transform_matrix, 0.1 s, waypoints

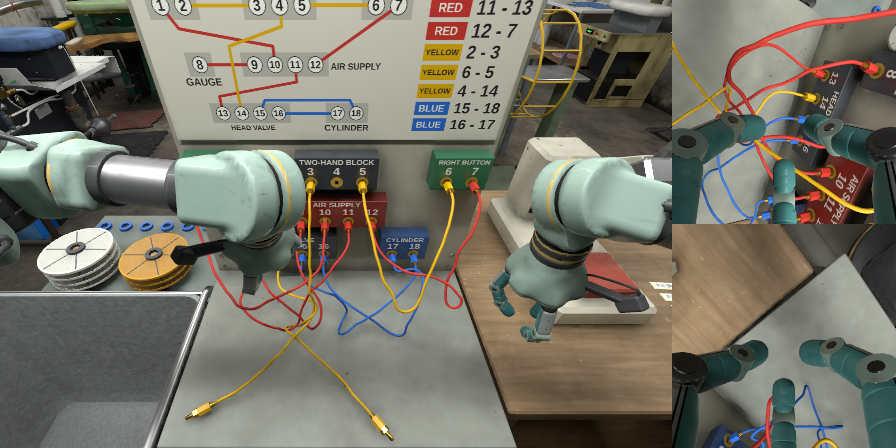R 404 -291 1099, 5 -13 -99, -33 93 -14, 28, tips 0 -22 147, 19 11 147, -19 11 147. L 468 118 1155, 46 18 -87, 52 74 43, 34, tips 0 25 147, 21 -12 146, -23 -13 146. Base. Head 0 40. Camera 110 -1 1537, 76 0 -65, 0 -100 0
right matrix: -0.941 -0.335 0.045 0.404 -0.338 0.932 -0.129 -0.291 0.001 -0.137 -0.991 1.099; gripper: 0.028; thumb: 0.000 -0.022 0.147; index: 0.019 0.011 0.147; middle: -0.019 0.011 0.147
left matrix: -0.721 0.517 0.461 0.468 0.648 0.739 0.184 0.118 -0.245 0.431 -0.868 1.155; gripper: 0.034; thumb: 0.000 0.025 0.147; index: 0.021 -0.012 0.146; middle: -0.023 -0.013 0.146
base: 0.000 0.000 0.000
head: 0.002 0.703

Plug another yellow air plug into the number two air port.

right matrix: -0.941 -0.335 0.045 0.404 -0.338 0.932 -0.130 -0.291 0.002 -0.137 -0.991 1.099
left matrix: -0.994 0.039 0.102 0.406 0.069 0.948 0.311 0.167 -0.084 0.316 -0.945 1.062; gripper: 0.026; thumb: 0.000 0.020 0.146; index: 0.015 -0.009 0.145; middle: -0.017 -0.010 0.145
head: 0.008 0.702
